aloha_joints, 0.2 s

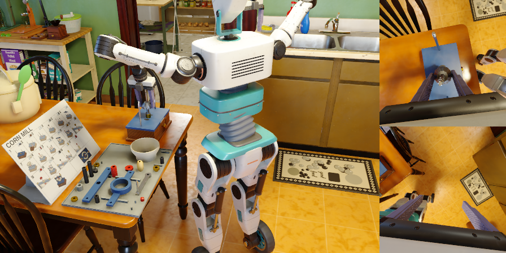R joints -9 128 32 100 -49 100 -152, 365 -355 1215, 0 0 -100, 0 -100 0, 128. L joints -44 122 27 124 96 -46 3, 405 264 925, 17 -18 -97, -75 -67 0, 57. Torso joints 391. Base. Camera -1163 916 1732, 76 -43 -49, -51 -86 -3
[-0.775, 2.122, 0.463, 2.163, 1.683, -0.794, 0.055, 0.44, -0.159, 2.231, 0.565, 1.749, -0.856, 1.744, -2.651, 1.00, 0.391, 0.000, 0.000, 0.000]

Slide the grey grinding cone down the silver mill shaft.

[-0.819, 2.136, 0.452, 2.157, 1.639, -0.751, 0.080, 0.36, -0.159, 2.230, 0.565, 1.749, -0.856, 1.744, -2.651, 1.00, 0.391, 0.000, 0.000, 0.000]
